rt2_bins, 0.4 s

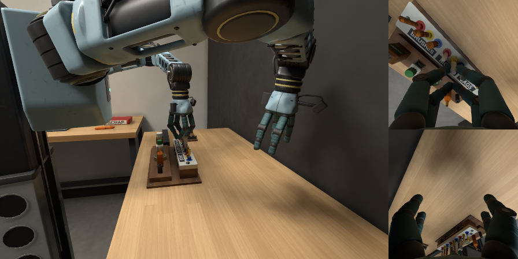R 507 -279 151, -6 13 -99, -91 -41 0, 110, tips 19 -63 131, 19 63 131, -19 63 131, -19 -63 131. L 358 11 116, 0 0 -100, 50 -87 0, 5, tips 19 11 131, 19 -10 132, -19 -6 130, -19 5 130. Base. Camera 105 -625 309, 42 87 -25, 90 -43 -1

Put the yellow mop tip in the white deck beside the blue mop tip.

0 128 128 128 128 128 128 4 128 128 128 128 128 128 128 128 128 128 128 128 128 128 123 128 128 128 255 128 131 129 128 122 131 128 123 130 128 132 131 128 128 128
